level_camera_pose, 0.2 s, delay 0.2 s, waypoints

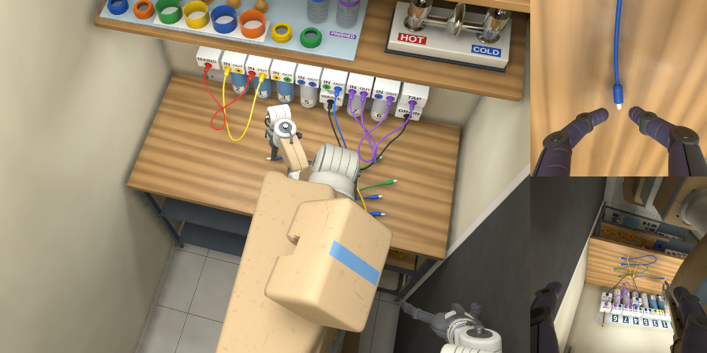R 309 1085 201, 2 87 49, -100 0 4, 126, tips 0 -74 146, 0 74 147. L -60 1557 844, -12 99 0, -4 -1 -100, 23, tips 0 20 146, 0 -20 147. Base. Camera 1622, -5 90 43, 100 6 0
R577771300502587549400500504126t500500500i500500500 L485889461488599500496499400023t500500500i500500500 B500500500

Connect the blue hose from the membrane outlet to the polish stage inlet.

L485891461488599500495500400024t500501500i500499501
